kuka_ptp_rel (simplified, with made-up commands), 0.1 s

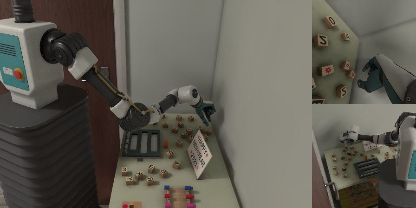R joints 8 40 80 16 -49 -10, 477 -588 895, 2 -49 -87, 100 3 0, 16, tips 15 25 124, 16 68 125, 6 44 75, -10 40 66, -21 39 60. Torso joints 425. Base. Camera -670 -852 1583, 80 39 -46, 45 -89 2

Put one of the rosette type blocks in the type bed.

PTP_REL {A1 0.17, A2 -0.36, A3 -0.69, A4 -0.22, A5 0.53, A6 -0.22}
